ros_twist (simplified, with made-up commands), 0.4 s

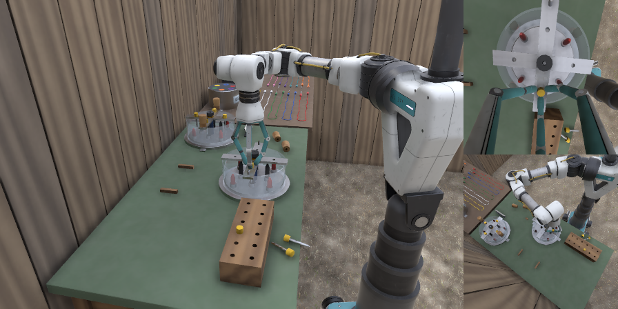R 412 -202 116, -2 1 -100, -78 62 2, 20, tips 0 -16 198, 14 9 199, -14 8 200. Base. Camera 489 738 625, -2 -89 -45, -100 3 -2

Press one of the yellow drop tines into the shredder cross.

twist: {linear: {x: -0.002, y: 0.001, z: 0.014}, angular: {x: 0.00, y: 0.00, z: 0.00}}
gripper: {position: 0.026}
thumb: {thumb_x: 0.000, thumb_y: -0.001, thumb_z: 0.003}
index: {index_x: 0.000, index_y: 0.000, index_z: 0.000}
middle: {middle_x: 0.000, middle_y: 0.000, middle_z: 0.000}
cmd_vel: {linear: {x: 0.000, y: 0.000}, angular: {z: 0.000}}
